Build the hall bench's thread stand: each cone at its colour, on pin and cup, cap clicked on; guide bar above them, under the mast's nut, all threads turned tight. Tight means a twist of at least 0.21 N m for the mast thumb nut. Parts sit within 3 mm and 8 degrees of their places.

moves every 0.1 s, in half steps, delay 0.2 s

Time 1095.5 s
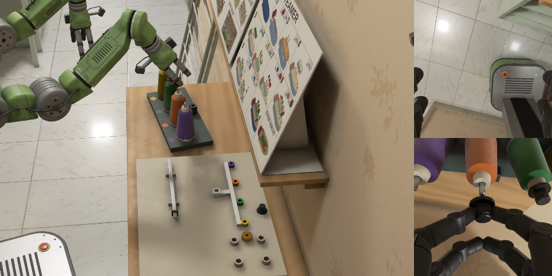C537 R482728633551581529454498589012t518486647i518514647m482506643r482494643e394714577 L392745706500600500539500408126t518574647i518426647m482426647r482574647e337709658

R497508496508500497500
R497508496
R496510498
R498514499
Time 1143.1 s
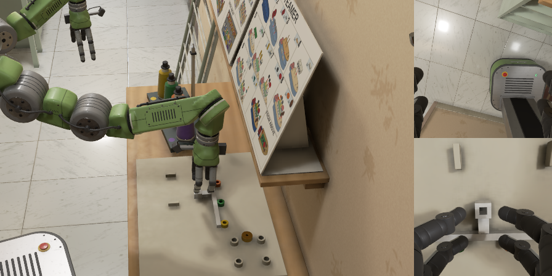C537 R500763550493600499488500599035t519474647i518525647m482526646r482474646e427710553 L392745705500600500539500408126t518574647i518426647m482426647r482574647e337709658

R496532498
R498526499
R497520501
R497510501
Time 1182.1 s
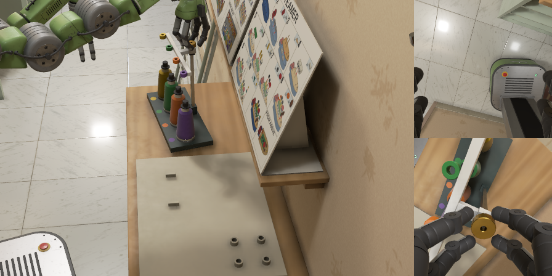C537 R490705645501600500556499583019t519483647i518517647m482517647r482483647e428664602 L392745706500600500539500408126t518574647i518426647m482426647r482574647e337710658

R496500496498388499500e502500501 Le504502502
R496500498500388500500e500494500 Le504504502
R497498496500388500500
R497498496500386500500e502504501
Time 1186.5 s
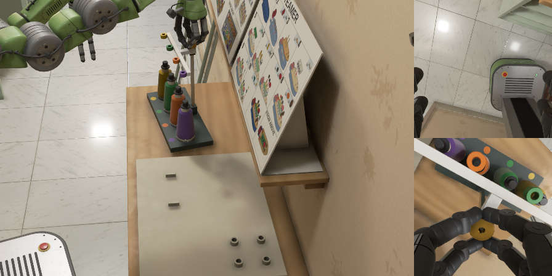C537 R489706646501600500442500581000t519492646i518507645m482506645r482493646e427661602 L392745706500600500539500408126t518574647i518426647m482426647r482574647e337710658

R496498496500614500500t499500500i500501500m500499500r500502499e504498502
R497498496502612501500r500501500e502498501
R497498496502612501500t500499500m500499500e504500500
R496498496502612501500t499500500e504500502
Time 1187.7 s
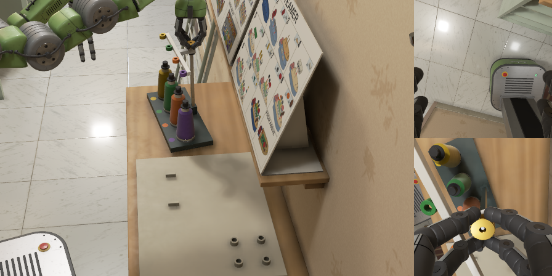C537 R489706646500600500598500478003t519491646i518509646m482508647r482493646e427660602 L392745706500600500539500408126t518574647i518426647m482426647r482574647e337710658

R497498496503612499500e501500498
R497498496501588498500m500499500
R496500496500546500500m500499500r500500499
Rt500499500i500501500m500501500r500499500
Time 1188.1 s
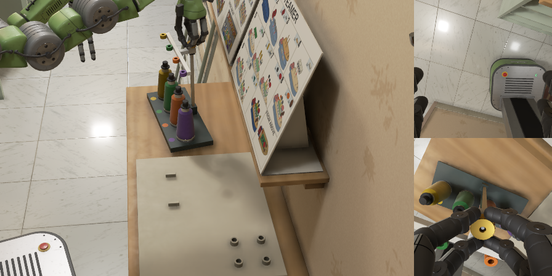C537 R490706646501600500556500417003t519491647i518509646m482508647r482493647e427660602 L392745706500600500539500408126t518574647i518426647m482426647r482574647e337710658

Rt500498500i500502500m500502500r500498500
Rt500497500i500503500m500503499r500497500
Rt500496500i500504500m500503500r500496500
R497498496t500494500i500508500m500507500r500490500
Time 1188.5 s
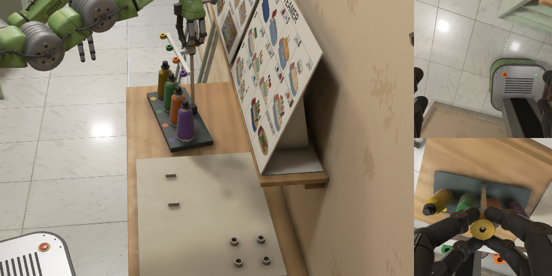C537 R489706646501600500552500414006t519489647i518510646m482510647r482492646e427659602 L392745706500600500539500408126t518574647i518426647m482426647r482574647e337710658

Ri500508500
Ri500504500r500494500
hold
R497498496500476500500
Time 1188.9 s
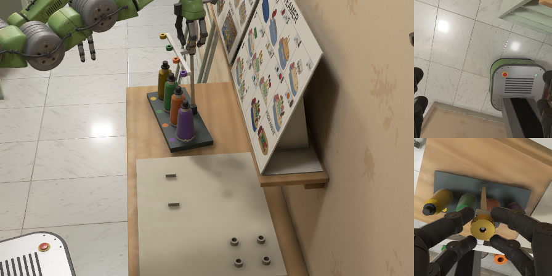C537 R489706646501600500552500414019t519483647i518518646m482516647r482483646e427659602 L392745706500600500539500408126t518574647i518426647m482426647r482574647e337710658

R497498496500434500500e505520503
R497498496500402500500
R496500496500390500500r500501500
R497498496500388500500
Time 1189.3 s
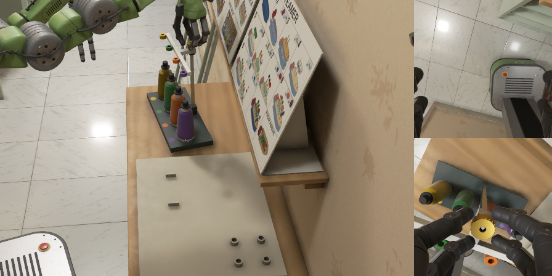C537 R489706646500600500581500441019t519483647i518517646m482517647r482482646e428662602 L392745706500600500539500408126t518574647i518426647m482426647r482574647e337710658

R497500496500388500500e502506501
R497498496500388500500
R496498496500388500500e500502500
R496500496500388500500e500500500
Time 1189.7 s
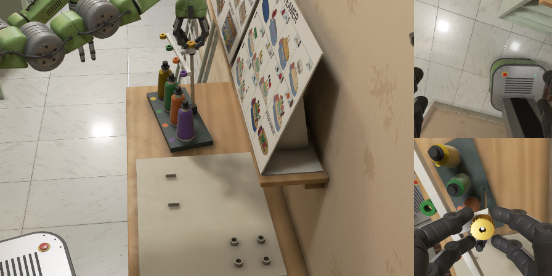C537 R490706646500600500598500518019t519483647i518517646m482517647r482483646e428664602 L392745706500600500539500408126t518574647i518426647m482426647r482574647e337710658

R496500496500388500500e500496500
R497498496500388500500
R497498496501388498500e502500501
R496498498501388498500
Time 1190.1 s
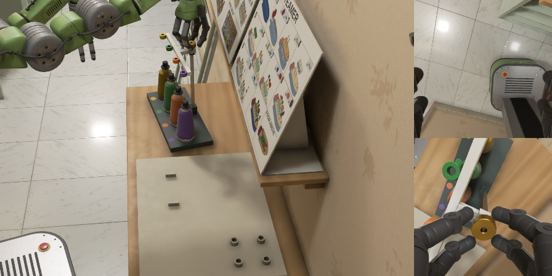C537 R489706646500600500555500583019t519483647i518517646m482517647r482483646e428664602 L392745706500600500539500408126t518574647i518426647m482426647r482574647e337710658

R495500497498388499500e500498500
R496498496498388499500
R497498496498388499500
R497500496500388500500
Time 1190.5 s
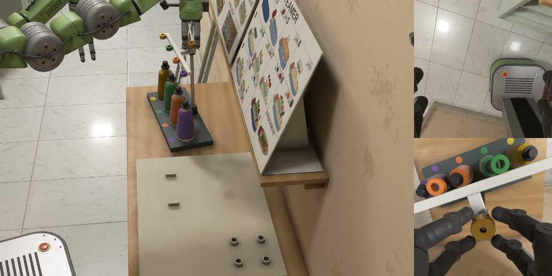C537 R489706646501600500478500598019t519483647i518517646m482517647r482483646e428665602 L392745706500600500539500408126t518574647i518426647m482426647r482574647e337710658

R497498496500388500500
R497498496500388500500
R496498496498388499500
R496498496498388499500
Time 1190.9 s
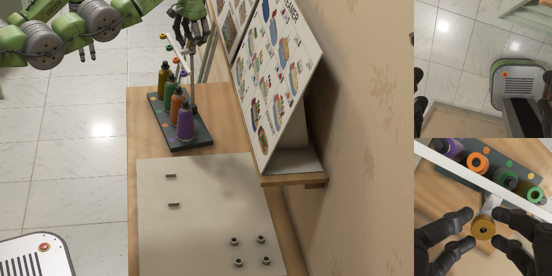C537 R490706646500600500415500552019t519483647i518517646m482517647r482483646e429667603 L392745706500600500539500408126t518574647i518426647m482426647r482574647e337710658

R495498497500386500500
R495498497500388500500
R496500496500388500500
R497498496501388498500
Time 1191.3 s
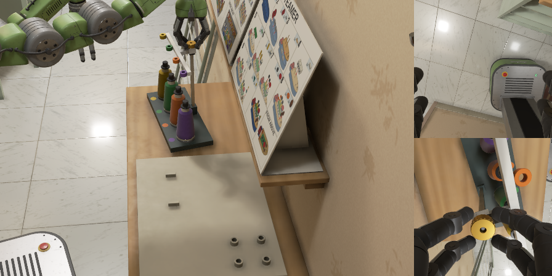C537 R489706646500600500403500474019t519483647i518517646m482517647r482483646e430669604 L392745706500600500539500408126t518574647i518426647m482426647r482574647e337710658

R497498496501386498500
R496498496500412500500
R496498496500454500500
R496498496
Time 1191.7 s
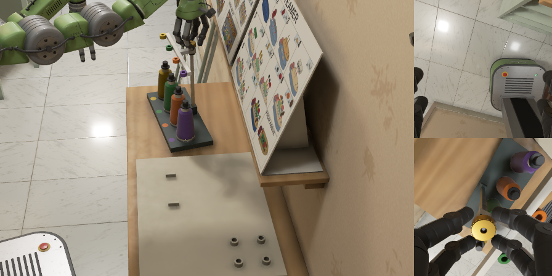C537 R490706646501600500447500415019t519483647i518517646m482517647r482483646e430670604 L392745706500600500539500408126t518574647i518426647m482426647r482574647e337710658

hold
hold
Rt500505500i500496500m500494499r500504500
hold
Rt500505500i500496500m500494500r500504500
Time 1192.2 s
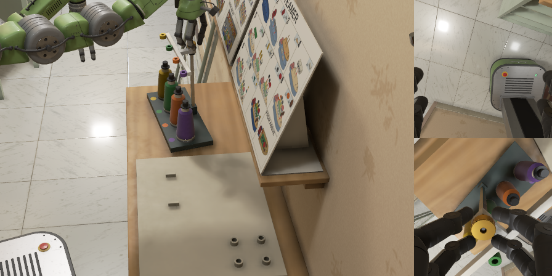C537 R490706646501600500452501412019t519483647i518517646m482517647r482483646e430671604 L392745706500600500539500408126t518574647i518426647m482426647r482574647e337710658

Rt500504500i500496500m500496500r500504500
Ri500496500r500504500
Rt500506498i500491497m500491496r500509497
Rt500513494i500482492m500481491r500518492
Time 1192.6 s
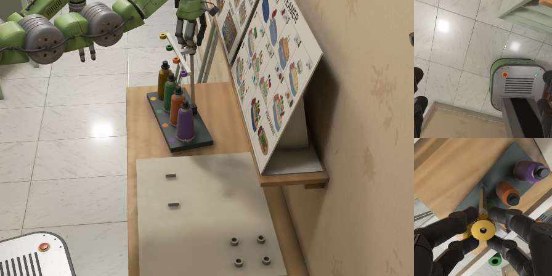C537 R490706646501600500452501412007t519489647i518512646m482511647r482488646e430671604 L392745706500600500539500408126t518574647i518426647m482426647r482574647e337710658

Ri500483492
R496498496500524500500t499509496i500488495m500486494r500512495
R496496496500566500500t499506498i500491497m500490496r500510496
R496496496500598500500t499502499i500496498m500493497r500507497
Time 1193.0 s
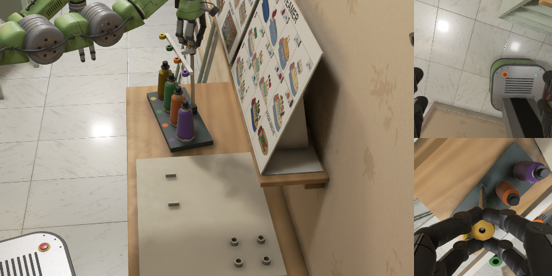C537 R490706646501600500450501413000t519495645i518506644m482505645r482493645e430671604 L392745706500600500539500408126t518574647i518426647m482426647r482574647e337710658

R496496496500612500500t499500500i500498499m500496498r500505498
R494498495500614500500t499499500i500499500m500497499r500504499
R494498495500612500500t499499501i500501501m500499500r500502500
R496498496500612500500t499499501i500502501m500499500r500501500
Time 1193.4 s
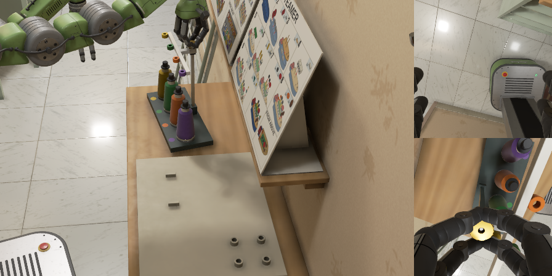C537 R490706646500600500406500465000t519495645i518504644m482506645r482493645e429668603 L392745706500600500539500408126t518574647i518426647m482426647r482574647e337710658

R496498496502612501500t499498501i500502501m500499500
R496498496502612501500i500502500m500500499r500501500
R496498496500612500500m500501500r500499500
R497498496500612500500i500502500e493462496 Le504502502
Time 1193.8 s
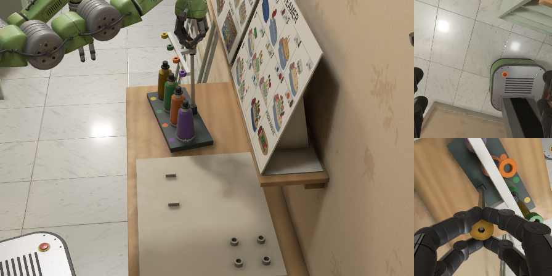C537 R489706646500600501410500543000t519493646i518506645m482507646r482493646e428665602 L392745706500600500539500408126t518574647i518426647m482426647r482574647e337710658

R497498496500612500500e496476498
R497498496500612500500t499501500m500498500
R496500496500612500500i500501501e500498500
R496498496503612499500e500504500
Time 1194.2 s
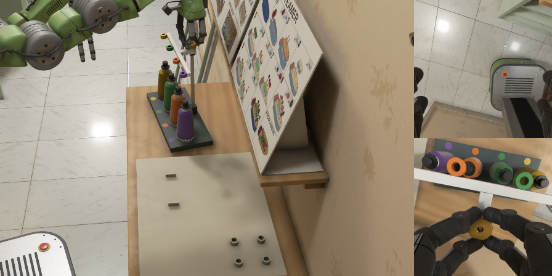C537 R490706646500600500469500595000t519491646i518508645m482508646r482493645e427659602 L392745706500600500539500408126t518574647i518426647m482426647r482574647e337710658

R497498496503612499500t499500500m500501500e502504501
R497498496502612501500r500499501e502500501
R495498497500612500500e504502502
R495498497500614500500e502502501
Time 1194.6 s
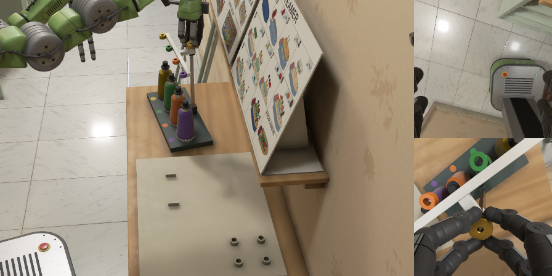C537 R490706646501600500547499589001t519492646i518509646m482508646r482493645e427660602 L392745706500600500539500408126t518574647i518426647m482426647r482574647e337710658

R495498497500614500500e502500501
R496498496502612501500e502500501
R495498497500612500500e502502501
R496498496500612500500e502500501
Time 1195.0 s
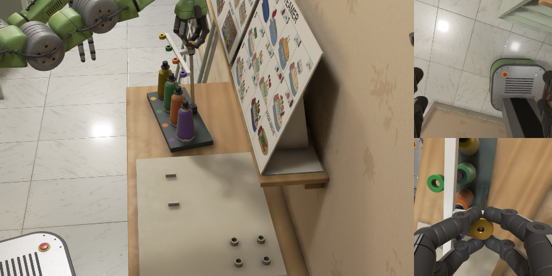C537 R490706646500600500596500528001t519492646i518509647m482509646r482494646e427660602 L392745706500600500539500408126t518574647i518426647m482426647r482574647e337710658

R496498498500612500500t500501500m500498500e502498501
R497498496501612498500e502500501
R496498496501612498500e500498500
R496500496500588500500t499500500m500499500r500498501e502500501
